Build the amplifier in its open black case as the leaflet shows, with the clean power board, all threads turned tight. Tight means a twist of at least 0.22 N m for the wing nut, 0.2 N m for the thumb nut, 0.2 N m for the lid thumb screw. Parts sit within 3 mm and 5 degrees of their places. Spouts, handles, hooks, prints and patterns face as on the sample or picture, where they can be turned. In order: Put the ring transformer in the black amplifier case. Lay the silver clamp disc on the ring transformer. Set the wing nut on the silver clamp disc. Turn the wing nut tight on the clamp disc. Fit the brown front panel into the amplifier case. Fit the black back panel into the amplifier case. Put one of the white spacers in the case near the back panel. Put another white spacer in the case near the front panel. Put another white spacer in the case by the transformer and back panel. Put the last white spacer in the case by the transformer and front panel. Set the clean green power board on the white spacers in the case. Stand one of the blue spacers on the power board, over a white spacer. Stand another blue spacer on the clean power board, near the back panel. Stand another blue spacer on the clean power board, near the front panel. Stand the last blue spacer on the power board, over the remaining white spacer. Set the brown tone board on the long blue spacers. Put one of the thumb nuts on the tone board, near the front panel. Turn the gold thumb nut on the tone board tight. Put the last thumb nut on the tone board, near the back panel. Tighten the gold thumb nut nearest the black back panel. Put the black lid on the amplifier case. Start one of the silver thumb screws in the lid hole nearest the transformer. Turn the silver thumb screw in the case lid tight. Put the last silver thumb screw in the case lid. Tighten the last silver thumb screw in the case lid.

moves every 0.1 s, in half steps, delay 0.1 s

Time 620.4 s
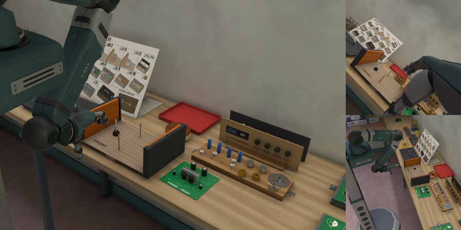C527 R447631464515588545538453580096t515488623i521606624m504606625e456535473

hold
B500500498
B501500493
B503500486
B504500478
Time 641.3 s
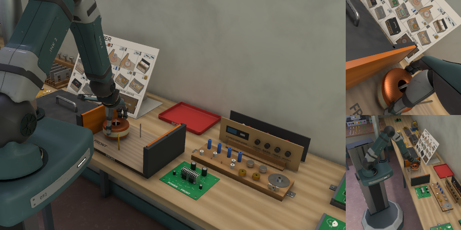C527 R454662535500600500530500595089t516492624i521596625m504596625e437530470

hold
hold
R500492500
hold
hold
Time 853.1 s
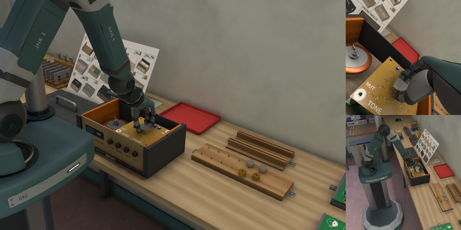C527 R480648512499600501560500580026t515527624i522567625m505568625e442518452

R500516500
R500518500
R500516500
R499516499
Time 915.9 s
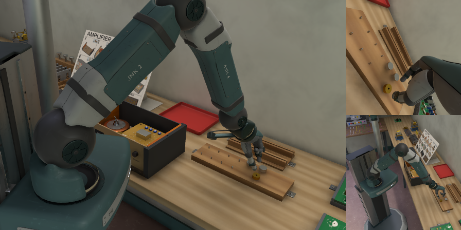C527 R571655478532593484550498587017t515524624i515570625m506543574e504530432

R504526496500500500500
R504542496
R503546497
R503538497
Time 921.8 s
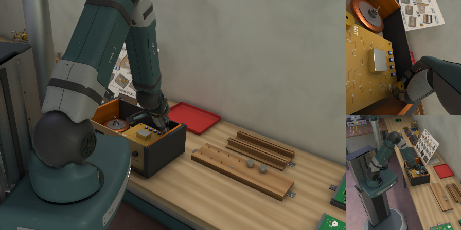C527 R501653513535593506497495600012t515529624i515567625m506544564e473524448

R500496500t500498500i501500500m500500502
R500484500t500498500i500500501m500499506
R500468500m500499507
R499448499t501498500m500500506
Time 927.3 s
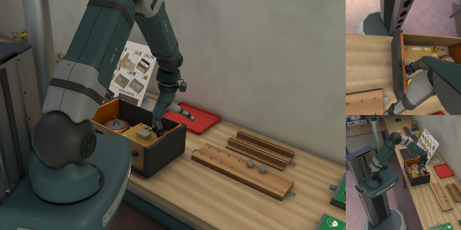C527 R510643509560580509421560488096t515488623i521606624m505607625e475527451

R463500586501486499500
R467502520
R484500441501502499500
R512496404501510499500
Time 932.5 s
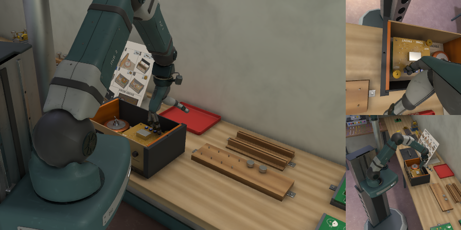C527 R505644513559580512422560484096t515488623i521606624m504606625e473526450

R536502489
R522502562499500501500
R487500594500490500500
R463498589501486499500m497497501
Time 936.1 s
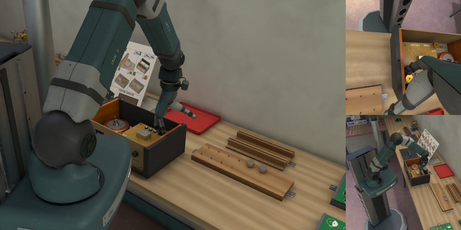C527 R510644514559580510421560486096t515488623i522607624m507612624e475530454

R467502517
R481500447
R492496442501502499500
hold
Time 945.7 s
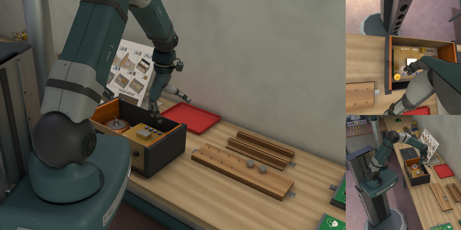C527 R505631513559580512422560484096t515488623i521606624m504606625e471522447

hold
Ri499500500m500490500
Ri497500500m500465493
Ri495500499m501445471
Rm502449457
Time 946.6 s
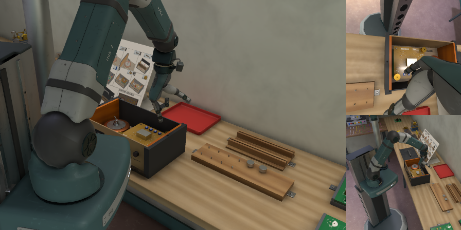C527 R505631513559580512422560484070t515488623i516602625m506544577e471522447

hold
Ri500504499
hold
hold
hold
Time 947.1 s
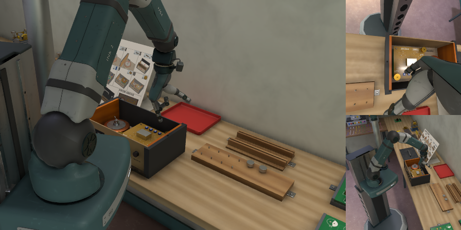C527 R505631513559580512422560484071t515488623i515604624m506544575e471522447

hold
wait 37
R499502501506514497500t500510502i500495502
R497504500513532496500t500517502i500488502
R496508501521552497500t500516501
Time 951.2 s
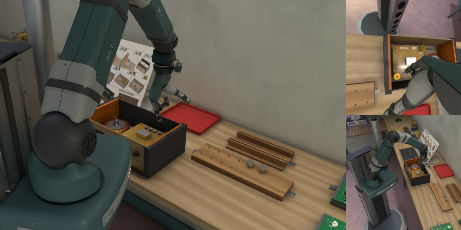C527 R505632513561579509421562496062t515496624i515600625m506544575e470521446

R494510503528568498500t500512500i500488500
R494510503531576501500t500510499i500491499
R494510500535576505500t500514500i500491500
R496510501536576510500t500515500i500489500
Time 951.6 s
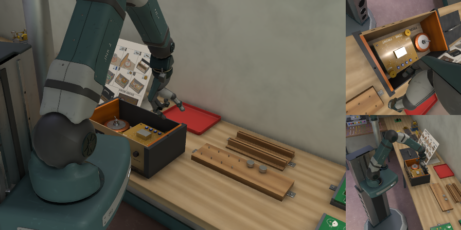C527 R504634513561579493433556549039t515511624i515586625m506544575e469518442

R496510501538576514500t500512500i500488500
R496510501539576518500t500507500i500489500
R496508498540574520500t500501500i500495500
R497508497542570524500t500501500i500495500
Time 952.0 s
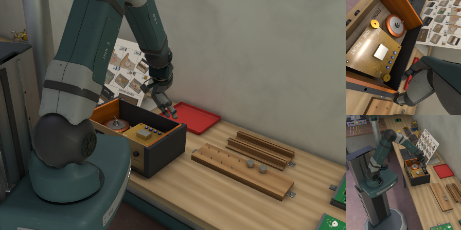C527 R503636513545588487469530590022t515522624i515574626m506544575e469516439

R499510496543568526500t500502499i500494499m500500499
R499510496543564528500t502516496i502482496m500500497
R500508494540558528500t500506499i500493499m500500499
R500506494532542522500t501516496i501485496m500500498
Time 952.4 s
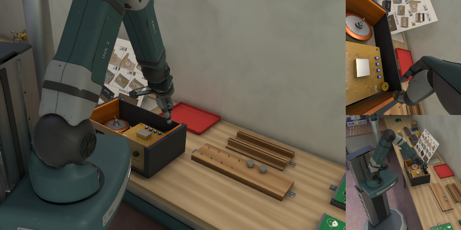C527 R502639513523597500512498599006t516532622i517561623m506544572e470515437

R500506497522526515500t499492502i498509502m500500502
R500504500510512507500
R500502500503504503500
hold
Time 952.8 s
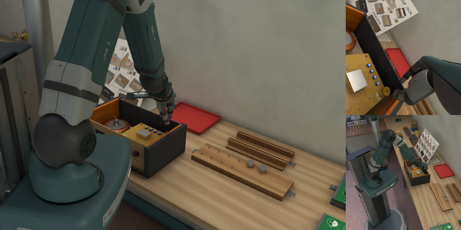C527 R501640513516598507525489596016t515526624i515569625m506544574e471516438

Ri500501500
R500502500
R499516499
R499534499
R499546499
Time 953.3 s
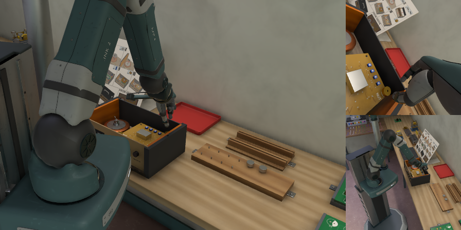C527 R501642513516598507525489596018t515524624i515570625m506544574e472517440

R500550497
R500544497
R499534499
R500520500
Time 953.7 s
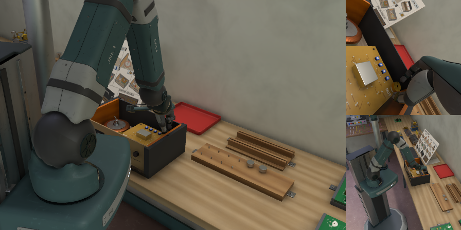C527 R501652512516598507525489596018t515524624i515570625m506544574e475523446

hold
hold
hold
Rt500505500
hold
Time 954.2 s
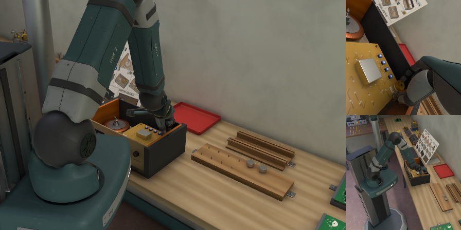C527 R501653512516598507525489596018t515524624i515570625m506544574e475524447

hold
Rt500504500
Rt500504500
hold
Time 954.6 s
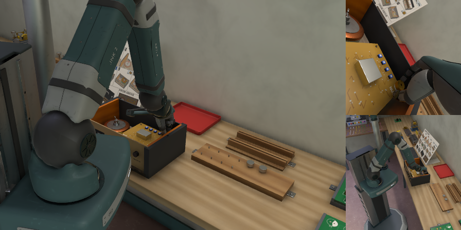C527 R501653512516598507525489596013t515529624i515570625m506544574e475524447

Rt500503500
Rt500503500
Rt500503500
Rt500503500
Rt500501500i500497500
Rt501507498i501491499m500500498
Rt501512496i502486497m500500497
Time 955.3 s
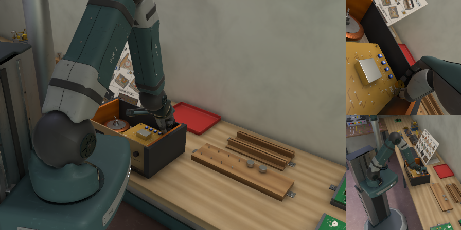C527 R501653512516598507525489596007t515534624i515569626m506544573e475524447

Rt501514495i502485496m500500497
Rt501515495i502484496m500500497
Rm500500497
Rm500500497
Rm500500497
hold
Rt502515495m500500497
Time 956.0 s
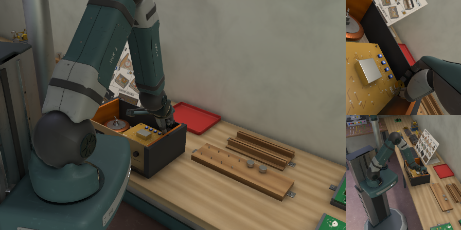C527 R501653512516598507525489596006t515535624i516568626m506544566e475524447

hold
Rm500500497
hold
Rm500501498
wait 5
Rt501508497i501492498m500500501
Rt500496500i500504500m500500502
Rt498495500i501505500m500500503
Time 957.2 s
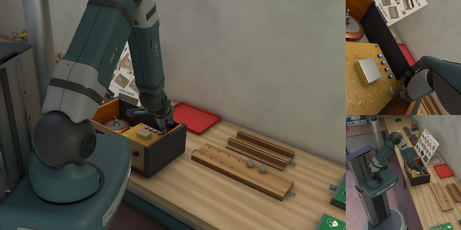C527 R501653512516598507525489596008t515534624i516569626m506545564e475524447

Rt493497500i506503500m500500503
Rt488502500i512498500m500500503
Rt486506500i513494500
Rt490508500i509492500m500500502
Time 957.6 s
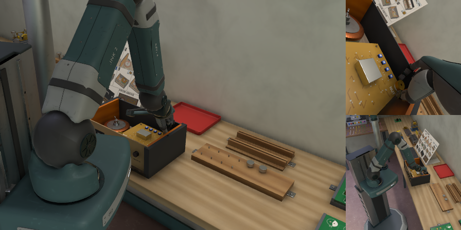C527 R501653512516598507525489596009t504533624i527570626m506545568e475524447

Rt499510500i502490499
Rt506514498i495486497
Rt511517496i493484495m500500501
Rt513511498i494490497
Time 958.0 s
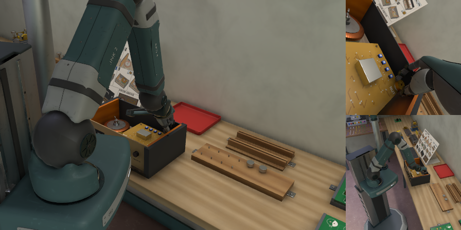C527 R501653512516598507525489596000t503540625i528561625m506545569e475524447

Rt513510498
Rt513511497i494490496
Rt514513496i494489496
Rt514514494i493488495
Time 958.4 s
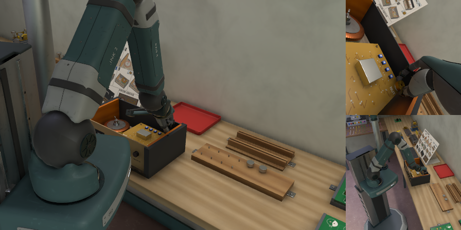C527 R501653512516598507524489596001t504538624i525563625m506545569e475524447

Rt516515494i494488495m500500501
Ri494487495
Rt515517494
hold
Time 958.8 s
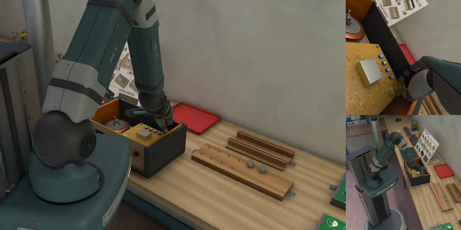C527 R500654513516598507524489596005t508536624i519566625m506545570e475524447

Rt509499500i496503500
Rt508496500i496506500
Rt507495500i497506500
Rt500498500i503503500
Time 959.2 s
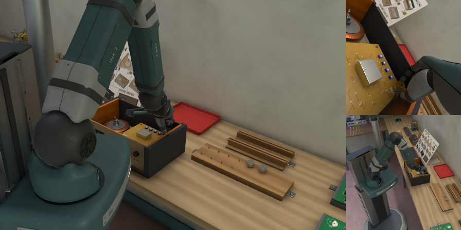C527 R501653512516598507524489596012t515532624i515571626m506545570e475524447

Rt490501500i510499500
Rt485505500i514495500
Rt486508500i513493500
Rt495510499i506491499
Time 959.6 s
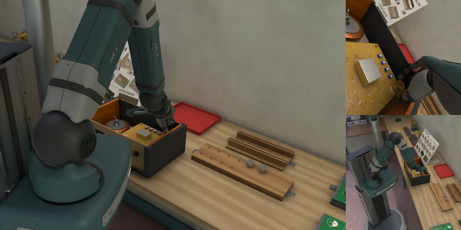C527 R501653512516598507525489596007t503534625i528568626m506545570e475524447

Rt504513498i498488498
Rt510516497i493484496
R500500500t513511498i493488497
Ri494489497
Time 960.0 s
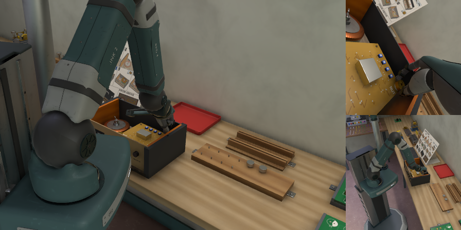C527 R501653512516598507525489596000t504539625i528562625m506545570e475524447

Rt513511497i494489496
Rt513512496
Rt514513495i494489495
Rt514514494i493488495
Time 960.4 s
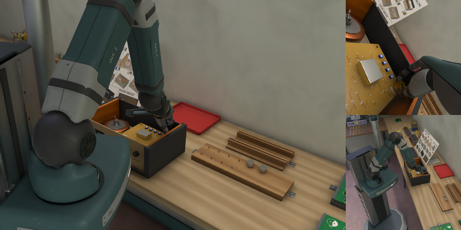C527 R500653512516598507524489596001t505538624i525562625m506545570e475524447

Rt514515494i493488495
Rt514516494i494487495
Rt514517494
Rt509516495i498485496
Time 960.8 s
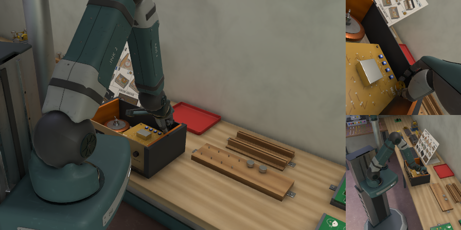C527 R501654513516598507524489596005t507536624i518566625m506545570e475524447

Rt509509497i498492498
Rt509499500i497502500
Rt509494500i497506500
Ri498505500
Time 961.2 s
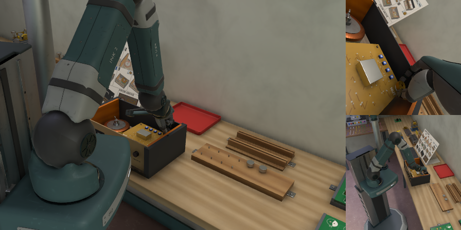C527 R501653512516598507524489596010t512533624i515570626m506545570e475524447

Ri500503500
Rt500499500
hold
Ri500499500
Rt500496501i500496500m500499503
Rt500495501i500495500m500499504
Rt500500501
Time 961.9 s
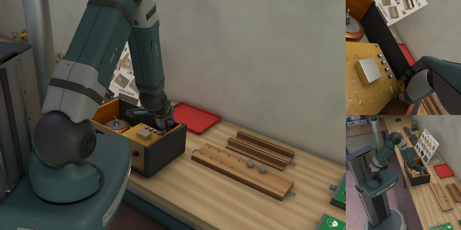C527 R501653512516598507525489596014t515529624i515571626m506544572e475524447

Rt500505500i500498499
hold
Rt500506499
Rt500505500i500499500
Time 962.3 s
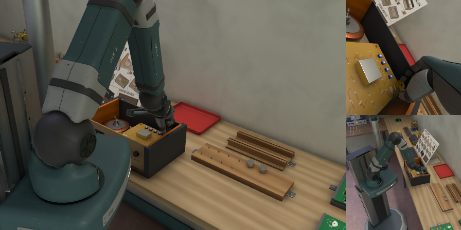C527 R501653512516598507525489596011t515532625i515571625m506544574e475524447

hold
Rt500502499i500496499
Rt500507497i501489498m500500497
Rt501513495i502484496
Ri502484496m500500497
Rt501514496i502484496m500500497
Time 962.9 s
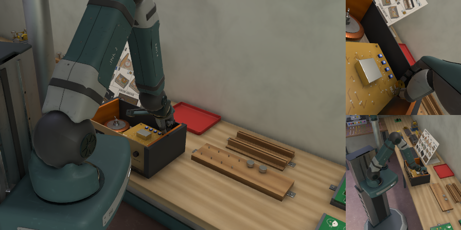C527 R501654512516598507525489596007t516535624i515569625m506544571e475524447

Rm500500497
Rt500510497i501488497m500500497
Rt500505498i501493498m500500497
Rm500500497
Rm500500497
Rm500500497
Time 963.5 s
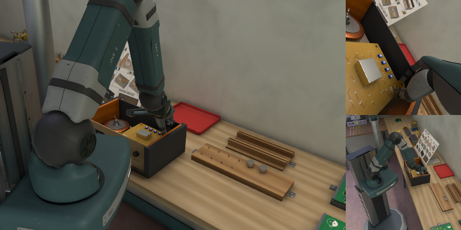C527 R501654512516598507525489596008t516534624i516569625m506544565e475524447

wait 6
Rt501512496i501488497m500500501
Rt500499500i500501500m500500502
Rt499495500i500505500m500500503
Rt494495500i505504500m500500503
Rt489499500i511500500m500500503
Rt485505500i514495500
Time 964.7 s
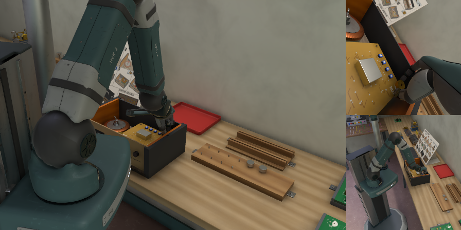C527 R501653512516598507525489596013t513530624i518573625m506544567e475524447

Rt487507500i512493500m500500502
Rt496510499i505491499
Rt504513498i497488498
Rt510516497i493484496m500500501
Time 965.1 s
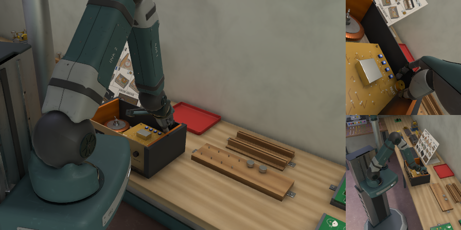C527 R501653512516598507525489596002t502538624i531565625m506544569e475524447

Rt513511498i494489497
Ri495491497
Rt512511497i494491497m500500501
Rt512511496
